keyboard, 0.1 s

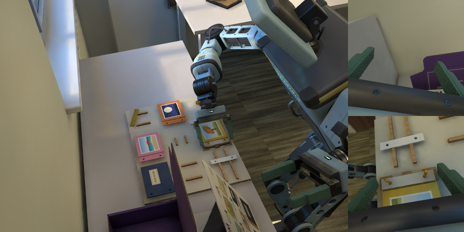R 82 1036 1017, 16 68 -72, -97 -1 -23, 108. L 161 608 458, -95 8 -30, -24 44 87, 110. Base. Camera 1855, -5 66 75, 100 8 0

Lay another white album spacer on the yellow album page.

R> r2 z2
